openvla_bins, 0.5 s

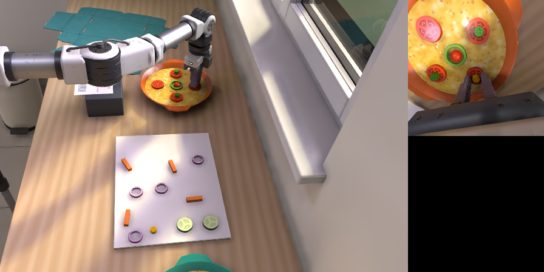R -29 -187 1257, -10 69 71, 42 -62 66, 23. Base. Camera 815, 10 -69 -71

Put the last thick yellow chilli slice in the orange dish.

120 158 65 127 125 126 64 128 128 128
